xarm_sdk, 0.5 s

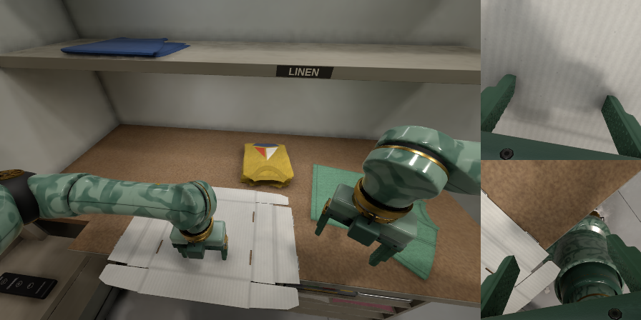R 378 -180 142, 0 0 -100, -50 -87 0, 90. L 383 119 15, 1 1 -100, 4 -100 0, 89. Base. Head 6 40. Camera 184 9 501, 76 7 -65, 10 -100 0
right.set_servo_cartesian([378.1, -179.7, 141.6, 179.9, 0.0, -30.1])
right.set_gripper_position(696)
left.set_servo_cartesian([383.1, 119.0, 15.0, -179.7, -0.5, 2.3])
left.set_gripper_position(690)
base.move(0.0, 0.0, 0.0)
head.move(5.6, 40.2)

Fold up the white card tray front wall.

right.set_servo_cartesian([378.7, -180.1, 141.1, 179.9, 0.0, -30.1])
left.set_servo_cartesian([381.5, 117.3, 23.7, -178.9, -0.2, 2.1])
left.set_gripper_position(700)
base.move(0.1, 0.0, 0.0)
